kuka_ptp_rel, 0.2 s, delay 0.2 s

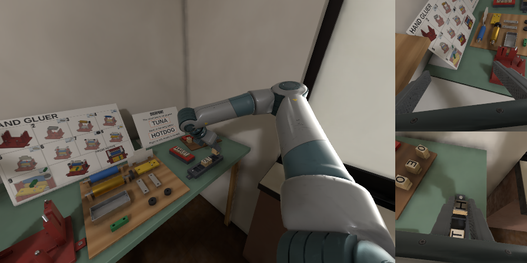R joints 127 54 -126 121 -100 109 141, 525 -479 76, 8 -67 -74, -99 -11 0, 27. L joints 101 63 -54 87 -65 92 -25, 610 372 324, 42 -61 -67, -86 -50 -7, 128. Torso joints 458. Base. Head -38 25. Camera 127 -56 436, 71 -55 -43, -61 -79 0

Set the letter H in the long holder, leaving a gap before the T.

R: PTP_REL {A1 -0.35, A2 0.08, A3 -0.09, A4 0.18, A5 -0.30, A6 -0.16, A7 0.30}
R: GRIP(0.0)
